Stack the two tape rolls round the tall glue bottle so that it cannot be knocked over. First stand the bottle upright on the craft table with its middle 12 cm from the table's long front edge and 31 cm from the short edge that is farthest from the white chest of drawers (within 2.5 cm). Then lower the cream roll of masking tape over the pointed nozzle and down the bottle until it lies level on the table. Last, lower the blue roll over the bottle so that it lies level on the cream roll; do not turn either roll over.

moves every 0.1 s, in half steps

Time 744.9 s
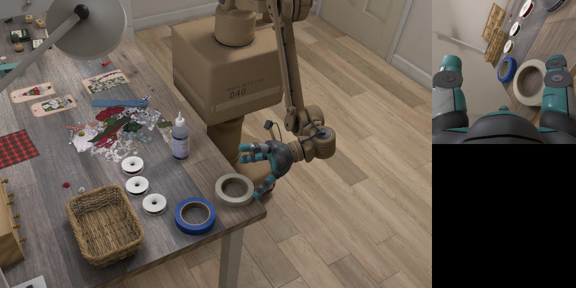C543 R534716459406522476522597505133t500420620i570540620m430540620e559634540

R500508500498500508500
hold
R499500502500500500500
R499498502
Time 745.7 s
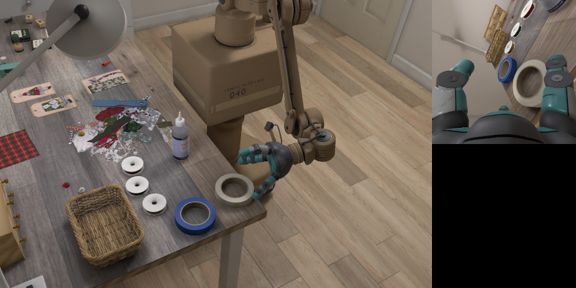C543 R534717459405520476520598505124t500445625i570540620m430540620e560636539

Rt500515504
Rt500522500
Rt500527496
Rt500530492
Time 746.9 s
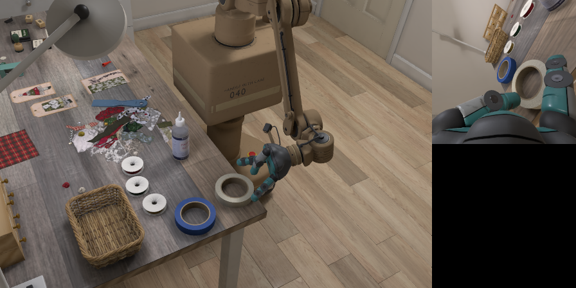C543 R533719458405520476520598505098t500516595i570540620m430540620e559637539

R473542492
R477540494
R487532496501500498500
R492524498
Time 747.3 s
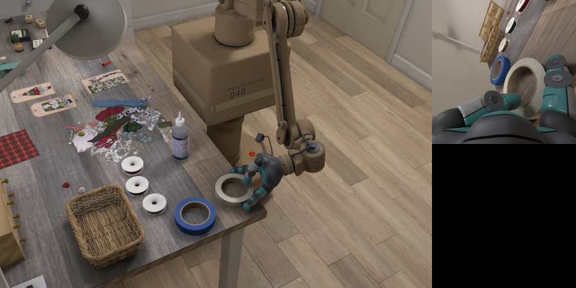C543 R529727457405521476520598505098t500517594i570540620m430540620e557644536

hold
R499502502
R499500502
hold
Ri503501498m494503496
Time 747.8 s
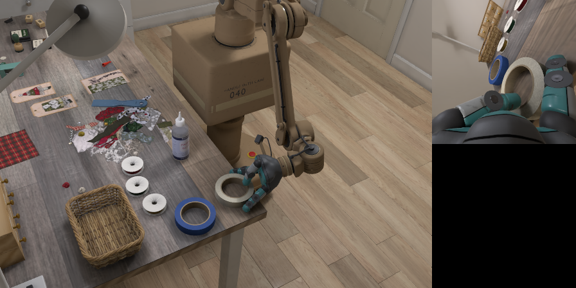C543 R528728457405521476520598505098t500517594i570540620m430540620e557645536

Ri494496503m501499501
Ri482489507m516491507
Ri482489506
Ri481489505
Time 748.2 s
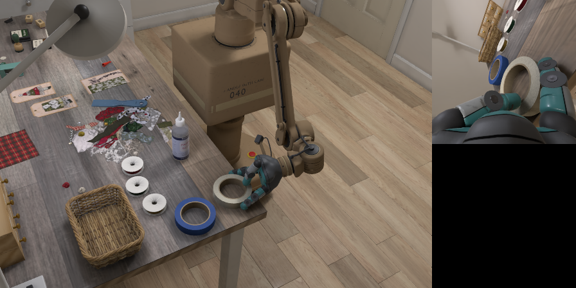C543 R528728457405521476521598505084t500517594i560535624m438536624e557645536

Ri481489503m514492504
Rm516491504
Ri482489502
Rm516491504
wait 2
R500478500
R500454500
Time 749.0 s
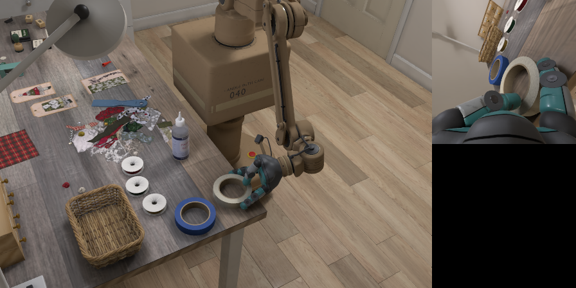C543 R528727457405521476521598505083t500517594i559534624m438536624e557644536

R499428502
R499412502
R497400503
R494394507499502502500
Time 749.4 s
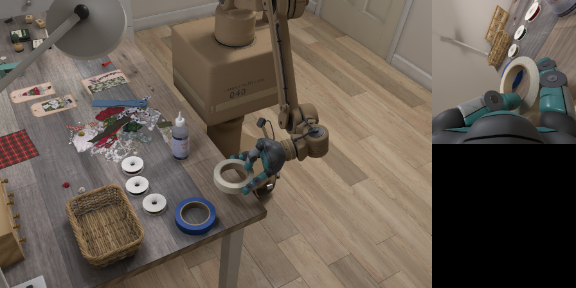C543 R528709457405522476521598505083t500517594i559534624m438536624e556629540

R486392513499506502500
R476396520499508502500
R462408533500512500500
R450420546500518500500
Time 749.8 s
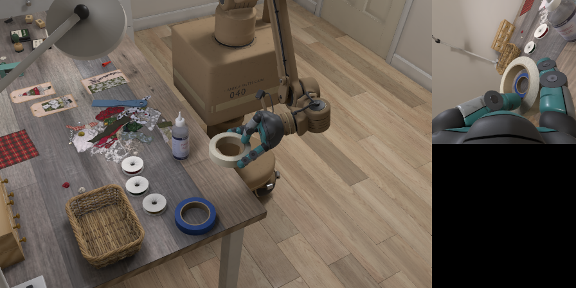C543 R523688462404522482521598504083t500517594i559534624m438536624e551612547

R438438558499522502500
R430454566501524502500
R425474568501526502500
R422488570499528502500
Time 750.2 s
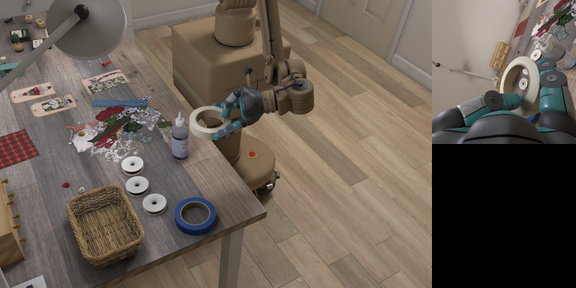C543 R509678475402521498521598501083t500517594i559534624m438536624e544602553

R425496566500526500500
R433500562500524500500
R444500553500520500500
R453502541499516502500
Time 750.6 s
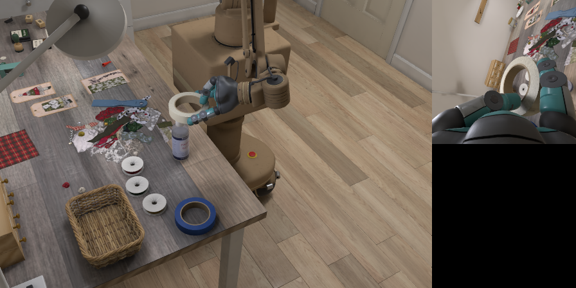C543 R495677488403521514521598497083t500517594i559534624m438536624e537599555

R469506529500512500500
R483510516500508500500
R492508508
hold
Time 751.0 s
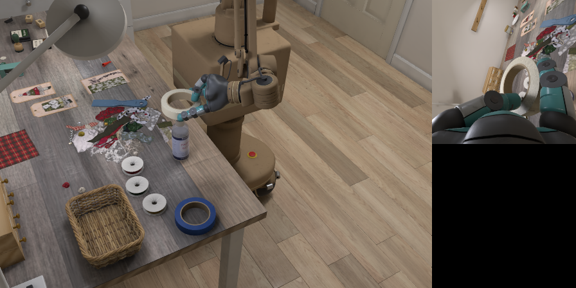C543 R490679492404521520520598496083t500517594i559534624m438536624e535599554

hold
hold
R502520501
R502544501
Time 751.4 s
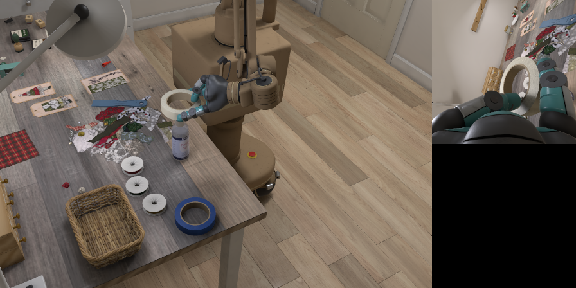C543 R490680493404521520520598496083t500517594i559534624m438536624e535600553

R502564499
R502574501
R501578502
R500580500
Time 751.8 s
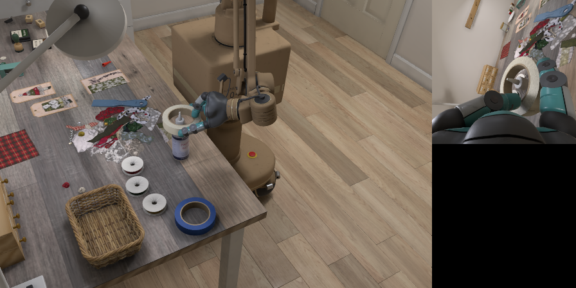C543 R491696493404520520520598496083t500517594i559534624m438536624e536610545

R500580500
R500580500
R499578502
R500574500
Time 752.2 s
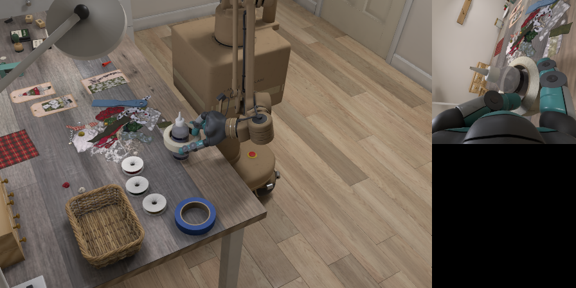C543 R491713493404520520520598496083t500517594i559534624m438536624e537624538

R500564500
R502554501
R501540502
R499530502
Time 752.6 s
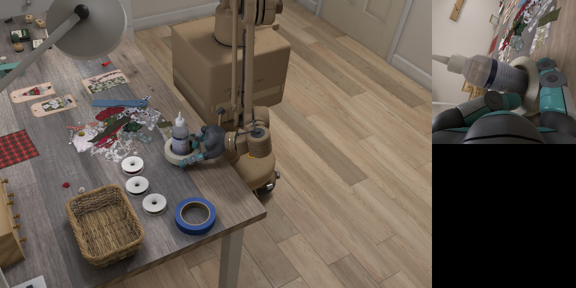C543 R491725493404520520520598496083t500517594i559534624m438536624e537634534

R500522500
R500516500
R500508500
hold
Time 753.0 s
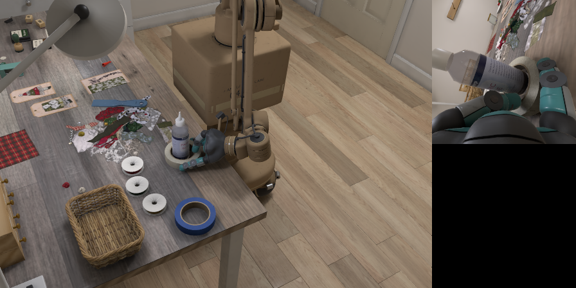C543 R491728493404520520520598496083t500517594i559534624m438536624e537638533

hold
Ri500500501m501500500
Ri503502500m495503498
Ri504502499m493504496
Ri507504497m493504497
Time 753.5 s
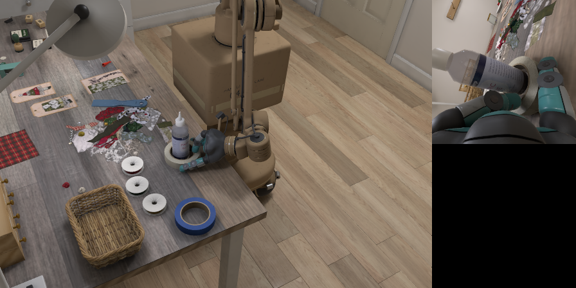C543 R491728493404521520520598496088t500517594i562536624m435537622e537637533

Ri508505496m497502499
Rm498501499
Ri503502498
R500500500
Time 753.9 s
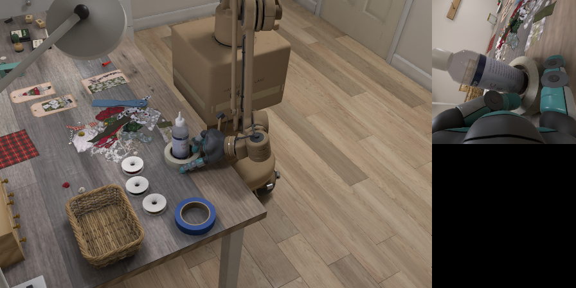C543 R491728493404521520520598496095t500517594i569540620m433539621e537638533

hold
hold
R516490496
R535476493500498500500
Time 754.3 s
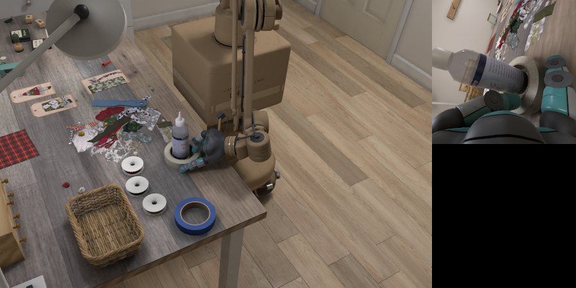C543 R492728492404521521520598496095t500517594i569540620m433538621e538637533

R558460487500490500500
R569452478500482500500m497502498
R564456449500474500500
R549466420500468500500
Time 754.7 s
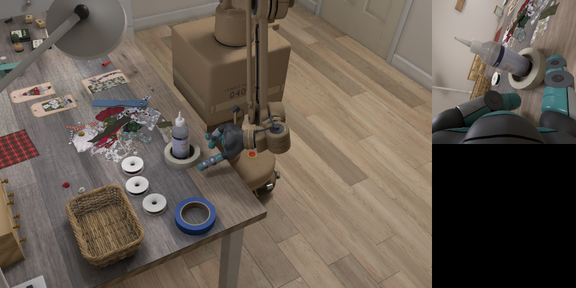C543 R505719486403521509521598498095t500517594i569540620m433538621e546630537

R532478401500464500500i501500500m496502498
R520488391500464500500
R515494386498464499500m497502498
R513496387498464499500
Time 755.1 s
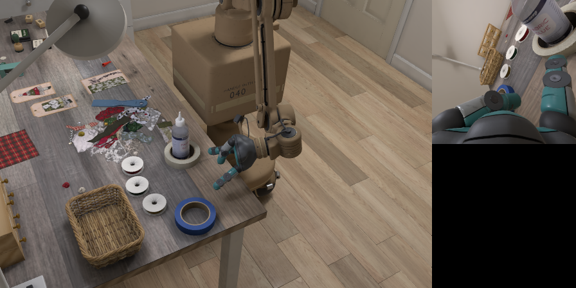C543 R510716464403521485521598503098t500517594i570540620m431540620e547631537

R511496393500464500500
R505496402500464500500
R491500419498468499500
R480506438498474499500
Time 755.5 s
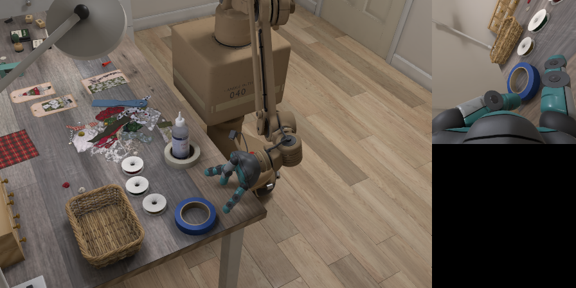C543 R511715443410521463520598508098t500517594i570540620m430540619e546635535

R474508460499482502500
R477506479499488502500
R484504491
R490502497
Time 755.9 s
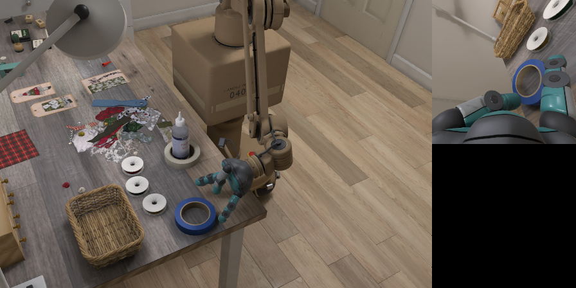C543 R507717437413521455518598510098t500517594i570540620m430540619e542637534

hold
hold
hold
R487516494501498498500
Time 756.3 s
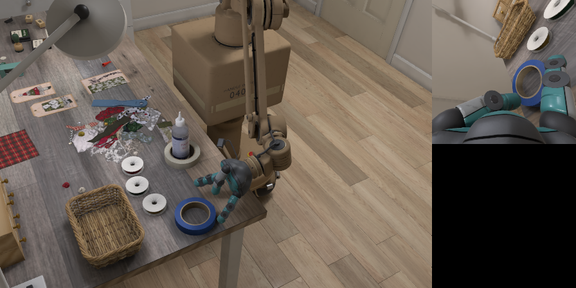C543 R506717437413521455518598510098t500517594i570540620m430540619e542637534

R476534489
R473542486
R477540487
R485532494
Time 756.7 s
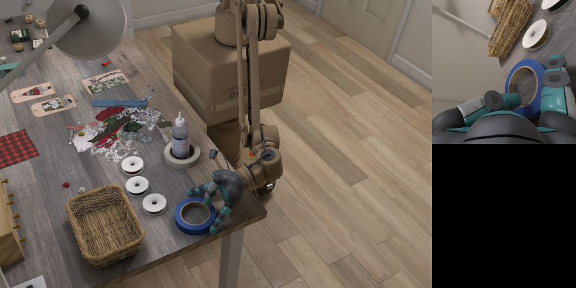C543 R501726434414521454519598510098t500517594i570540620m430540619e539644532

R492524498
R498512499
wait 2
Ri505503496m499501498
Ri499499501m508496503
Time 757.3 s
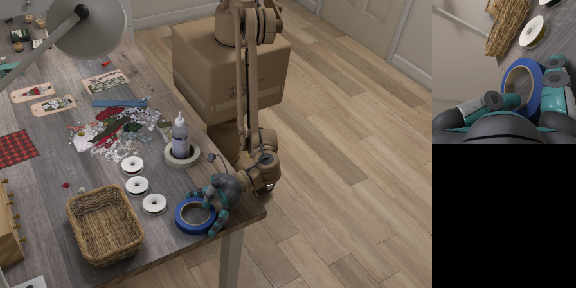C543 R500728434414521454519598510098t500517594i571541619m430540619e539647531

Ri484491507m518489507
Rm518489506
Ri485491505m519489504
Ri484491504m519489503
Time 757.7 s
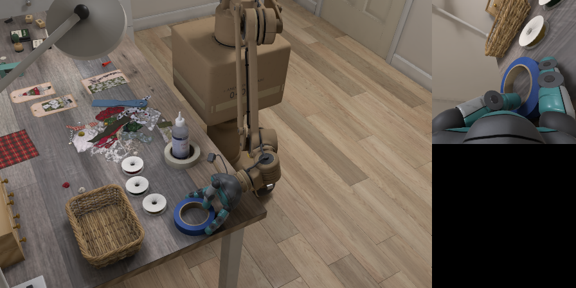C543 R500728434414521454519598510085t500517594i562536624m439535623e539647531

Ri481489504
Ri481489504m519489503
hold
hold
R500476500
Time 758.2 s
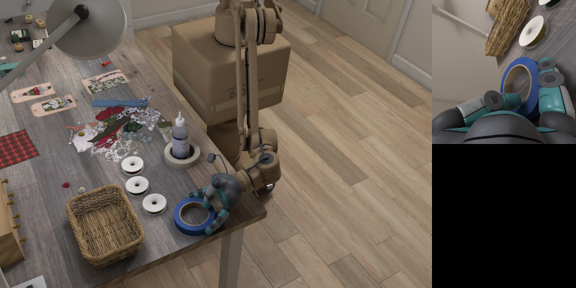C543 R501728434414521454519598510084t500517594i561535624m439535623e539647531

R500450500
R499424502
R499406502
R498392506499502502500
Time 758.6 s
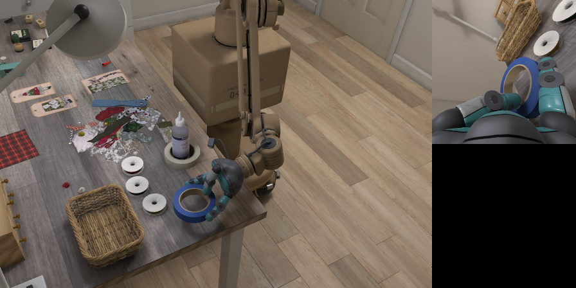C543 R500711434414522454519598510084t500517594i561535624m439535623e538635534

R498386514499504502500
R496390528498510501500
R492396543498516499500
R489410563500522500500
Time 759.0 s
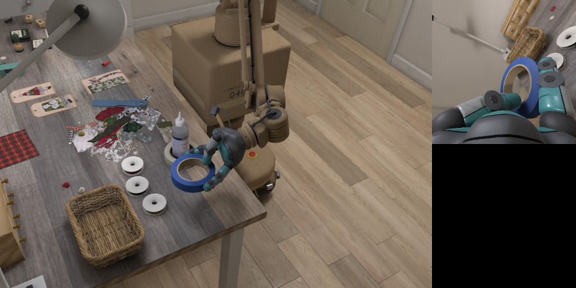C543 R499688441410522462520598508084t500517594i561535624m439535623e538616542

R486424581499528502500
R482444595499532502500
R482464603499536502500
R480482609499540502500
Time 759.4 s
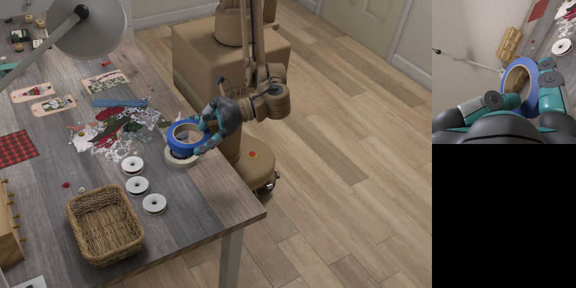C543 R496678462404521483521598503084t500517594i561535624m439535623e537604550

R480492609500540500500
R479498606500540500500
R481500598500538500500
R485502583502532501500
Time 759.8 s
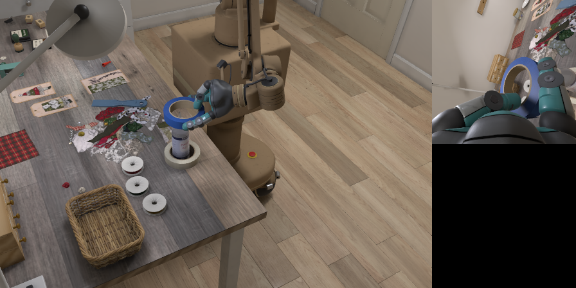C543 R492677483403521509521598498084t500517594i561535624m439535623e536600554

R488504567502526501500
R491508547500518500500
R494512529500512500500
R496510513
